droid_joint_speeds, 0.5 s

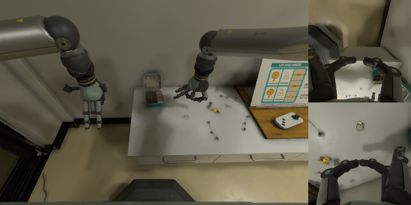R joints 108 29 -120 89 -70 16 82, 582 -202 59, 0 -1 -100, 41 91 -1, 0, tips 0 -11 129, 23 90 139, 0 7 131, -23 95 136. L joints 111 46 -104 116 -84 13 -22, 477 227 132, 1 0 -100, 100 -1 1, 14, tips 0 17 129, 23 -103 129, 0 -15 131, -23 -103 129. Torso joints 280. Base. Head 0 50. Camera 131 0 579, 64 0 -77, 0 -100 0

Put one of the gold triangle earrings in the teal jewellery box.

[-0.04, -0.57, 0.06, -0.29, 0.02, 0.13, -0.35, 1.00, 0.000, 0.000, 0.000, 0.000, 0.000, 0.000, 0.000, 0.000, 0.000, 0.000, 0.000, 0.000, 0.00, 0.00, 0.00, 0.00, 0.00, 0.00, 0.00, 0.89, 0.000, 0.000, 0.000, 0.000, 0.000, 0.000, 0.000, 0.000, 0.000, 0.000, 0.000, 0.000, 0.002, 0.000, 0.000, 0.000, 0.00, 0.00]
